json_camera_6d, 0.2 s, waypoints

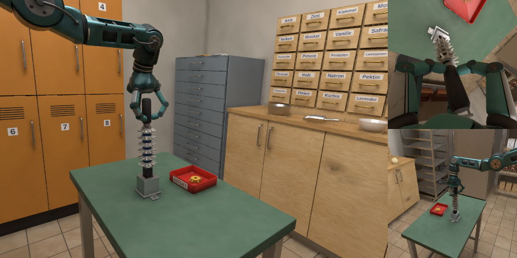R -140 -23 722, 14 99 0, 63 -8 -77, 24, tips 0 -23 135, 15 8 134, -19 11 137. Base. Camera 391, 4 -97 -23
{"arm": {"position": [-0.140, -0.023, 0.722], "rotation": [0.767, -0.109, 0.632, 0.627, -0.083, -0.775], "gripper": 0.024, "thumb": [0.000, -0.023, 0.135], "index": [0.015, 0.008, 0.134], "middle": [-0.019, 0.011, 0.137]}, "base": [0.000, 0.000, 0.000]}

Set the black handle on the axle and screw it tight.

{"arm": {"position": [-0.142, -0.022, 0.720], "rotation": [0.773, -0.108, 0.624, 0.617, -0.094, -0.781], "gripper": 0.027, "thumb": [0.000, -0.025, 0.135], "index": [0.017, 0.009, 0.134], "middle": [-0.020, 0.012, 0.137]}, "base": [0.000, 0.000, 0.000]}
